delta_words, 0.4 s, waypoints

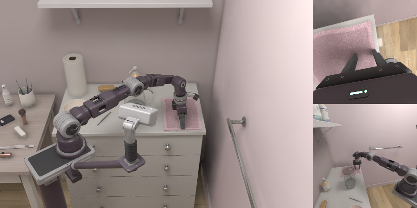R 145 1189 1357, 11 99 1, 4 0 -100, 55. Camera 1211, 0 62 79, 100 -1 0

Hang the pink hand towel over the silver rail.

R right 1 down 9 near 1 tipaway 0 close 10
